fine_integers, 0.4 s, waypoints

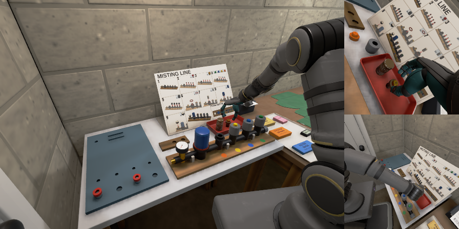R 544 -14 887, 0 0 -100, 79 61 0, 36, tips 13 15 105, 20 64 105, 6 63 105. Camera -81 320 1283, 86 -8 -50, -11 -99 -3
54424,-1427,88733,13796,28212,13,3590,1315,1512,10455,1961,6375,10520,571,6350,10529

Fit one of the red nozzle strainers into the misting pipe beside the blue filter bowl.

47248,9780,96389,13804,28220,5,3564,1326,1499,10456,1959,6392,10521,568,6357,10525
